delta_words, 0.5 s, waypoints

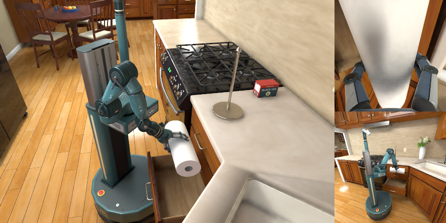R 56 784 832, 71 69 12, 69 -72 11, 92, tips 0 -55 123, 10 52 124, -10 52 124. Camera 1612, 0 57 82, 100 0 0

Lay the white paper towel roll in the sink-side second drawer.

R left 4 down 186 away 28 tipnear 3 cw 1 tipleft 8 close 15t500529501i500478501m500476501
